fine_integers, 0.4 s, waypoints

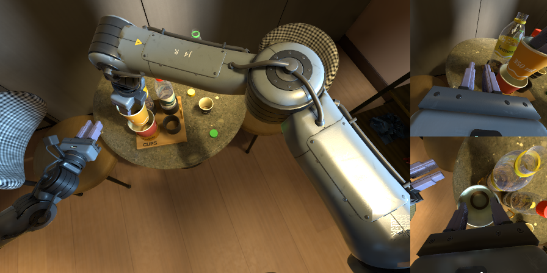R 563 171 1020, 17 26 -95, 84 -54 1, 52. L 536 315 969, 92 -23 -30, -24 -97 0, 21. Base. Camera 215 -9 1541, 36 -6 -93, -17 -99 0
56345,17131,102008,-25976,-14254,-4244,5213,53642,31545,96929,24072,-2890,17581,2118,0,0,0

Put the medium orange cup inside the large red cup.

56347,17130,102014,-25976,-14254,-4246,5412,53656,31527,96949,24094,-2889,17557,1518,-1,2,-3
